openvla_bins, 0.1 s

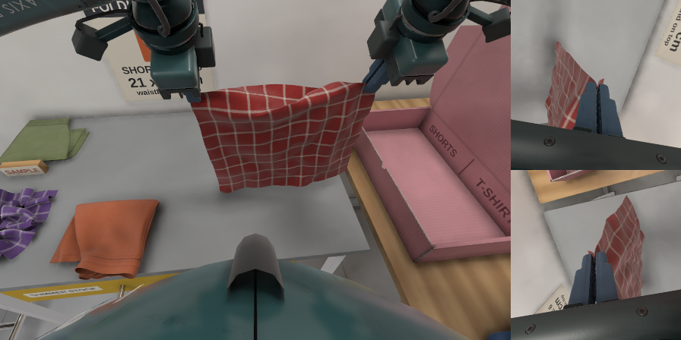R 198 -148 417, -4 26 96, 9 96 -26, 4. L -100 -124 394, -4 26 97, -9 -96 25, 2. Base. Head 0 50. Camera 1313, 0 -64 -76

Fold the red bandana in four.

129 130 125 128 128 128 8 127 130 125 128 128 128 7 128 128 128 128 128
